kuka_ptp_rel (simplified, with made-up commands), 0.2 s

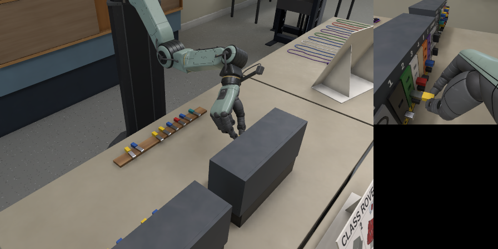R joints -37 34 79 -35 -84 95, 727 338 120, 39 33 -86, 61 -79 -3, 1, tips 20 40 149, 22 67 150, 8 54 76, -14 52 67. Torso joints 617. Base. Camera 1484 90 754, -79 9 -60, 11 99 0

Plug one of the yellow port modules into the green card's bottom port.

PTP_REL {A1 -0.04, A2 0.67, A3 -1.29, A4 -0.06, A5 0.47, A6 0.37}
GRIP(0.0)
